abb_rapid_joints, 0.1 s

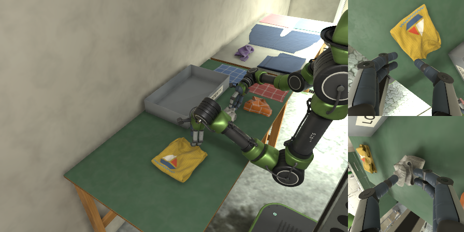R joints 26 23 51 77 -106 71, 556 -237 60, 9 67 -73, -9 -73 -68, 32, tips 0 -25 145, 12 24 146, -12 24 147. L joints 14 1 125 35 -91 131, 504 251 222, 17 0 -99, 70 -71 12, 35, tips 0 27 146, 12 -26 146, -12 -25 147. Torso joints 698. Base. Camera 53 947 1004, 49 -61 -62, -80 -59 -4
T_ROB_R: MoveAbsJ [25.9,22.9,50.9,77.4,-105.7,70.6], vmax, fine, tool0;
T_ROB_R: g_MoveTo 31.9;
T_ROB_R: Set_thumb [0.0,-25.1,145.2];
T_ROB_R: Set_index [11.5,23.7,146.4];
T_ROB_R: Set_middle [-11.5,24.0,146.5];
T_ROB_L: MoveAbsJ [13.6,1.0,124.8,35.2,-91.4,130.9], vmax, fine, tool0;
T_ROB_L: g_MoveTo 34.7;
T_ROB_L: Set_thumb [0.0,26.6,145.6];
T_ROB_L: Set_index [11.5,-25.5,146.4];
T_ROB_L: Set_middle [-11.5,-25.0,147.0];
Set_torso [697.6];
Set_base [0.0,0.0,0.0];

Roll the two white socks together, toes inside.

T_ROB_R: MoveAbsJ [25.3,21.7,54.4,76.4,-105.1,72.5], vmax, fine, tool0;
T_ROB_R: g_MoveTo 32.3;
T_ROB_R: Set_thumb [0.0,-25.0,145.3];
T_ROB_R: Set_index [11.5,24.7,146.2];
T_ROB_R: Set_middle [-11.5,24.4,146.3];
T_ROB_L: Set_thumb [0.0,26.2,145.5];
T_ROB_L: Set_index [11.5,-24.8,146.6];
T_ROB_L: Set_middle [-11.5,-25.1,147.0];
Set_base [0.1,0.0,0.0];
